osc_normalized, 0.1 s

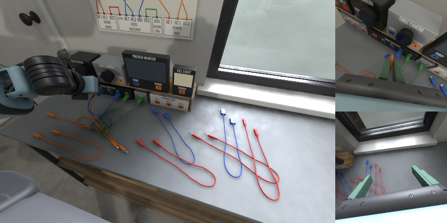R 505 -343 264, 69 11 -71, 15 -99 -1, 110. L 548 412 121, 66 24 -71, 34 -94 -1, 10. Base. Head 17 46. Camera 230 24 433, 67 21 -72, 29 -96 0

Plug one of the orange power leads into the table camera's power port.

[0.000, 0.000, 0.000, 0.000, 0.000, 0.000, -1.00, 0.047, -0.071, 0.001, 0.004, 0.002, -0.144, 1.00, 0.000, 0.000, 0.000, 0.000, 0.000]
